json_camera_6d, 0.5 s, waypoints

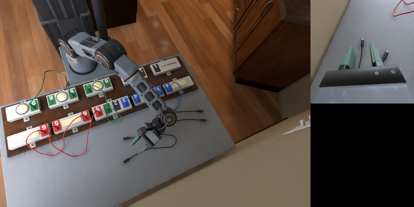R -77 189 779, -69 71 12, -68 -70 20, 38. Base. Camera 867, 11 -40 -91
{"arm": {"position": [-0.077, 0.189, 0.779], "rotation": [-0.228, -0.057, -0.972, -0.683, -0.702, 0.201], "gripper": 0.038}, "base": [0.000, 0.000, 0.000]}

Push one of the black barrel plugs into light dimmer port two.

{"arm": {"position": [-0.124, 0.257, 0.816], "rotation": [-0.294, -0.134, -0.946, -0.544, -0.790, 0.281], "gripper": 0.022}, "base": [0.000, 0.000, 0.000]}
